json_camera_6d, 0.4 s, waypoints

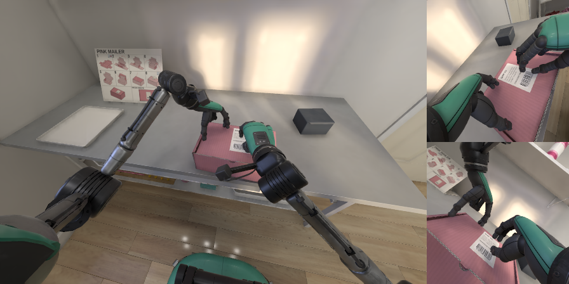R 101 -7 460, 0 12 99, -5 -99 12, 16, tips 15 31 125, 23 62 126, 7 62 125, -10 40 66, -21 39 59. L 8 -41 515, 12 78 61, -76 47 -45, 89, tips 15 5 124, 24 -99 125, 6 -98 125, -10 -40 66, -22 -39 60. Base. Head 10 38. Camera 1264, -3 -68 -73
{"right": {"position": [0.101, -0.007, 0.460], "rotation": [-0.999, 0.050, -0.008, -0.051, -0.991, 0.125], "gripper": 0.016, "thumb": [0.015, 0.031, 0.125], "index": [0.023, 0.062, 0.126], "middle": [0.007, 0.062, 0.125], "ring": [-0.010, 0.040, 0.066], "little": [-0.021, 0.039, 0.059]}, "left": {"position": [0.008, -0.041, 0.515], "rotation": [0.641, 0.408, -0.650, -0.758, 0.471, -0.452], "gripper": 0.089, "thumb": [0.015, 0.005, 0.124], "index": [0.024, -0.099, 0.125], "middle": [0.006, -0.098, 0.125], "ring": [-0.010, -0.040, 0.066], "little": [-0.022, -0.039, 0.060]}, "base": [0.000, 0.000, 0.000], "head": [0.176, 0.662]}

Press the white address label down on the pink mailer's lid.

{"right": {"position": [0.125, -0.048, 0.514], "rotation": [-0.973, 0.181, -0.147, -0.203, -0.966, 0.160], "gripper": 0.016, "thumb": [0.015, 0.031, 0.125], "index": [0.023, 0.062, 0.126], "middle": [0.007, 0.062, 0.125], "ring": [-0.010, 0.040, 0.066], "little": [-0.021, 0.040, 0.060]}, "left": {"position": [-0.023, -0.031, 0.527], "rotation": [0.773, 0.172, -0.611, -0.572, 0.604, -0.554], "gripper": 0.089, "thumb": [0.015, 0.005, 0.124], "index": [0.024, -0.099, 0.125], "middle": [0.006, -0.099, 0.125], "ring": [-0.010, -0.041, 0.066], "little": [-0.021, -0.039, 0.060]}, "base": [0.000, 0.000, 0.000], "head": [0.177, 0.663]}
